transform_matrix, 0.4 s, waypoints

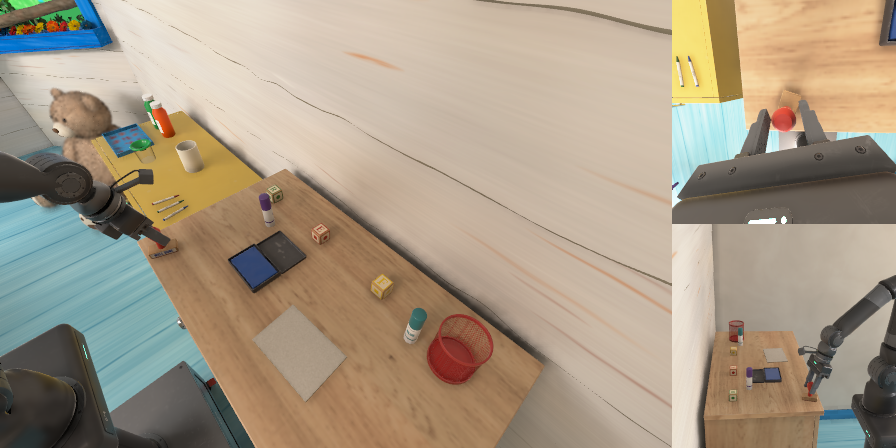R 410 121 56, 33 8 -94, 23 -97 0, 42. Camera 413 -493 569, 46 52 -73, 74 -67 -1
matrix: 0.915 0.234 0.330 0.410 0.220 -0.972 0.078 0.121 0.339 0.002 -0.941 0.056; gripper: 0.042

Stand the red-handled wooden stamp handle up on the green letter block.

matrix: 0.915 0.232 0.330 0.411 0.219 -0.973 0.078 0.121 0.339 0.001 -0.941 0.052; gripper: 0.024
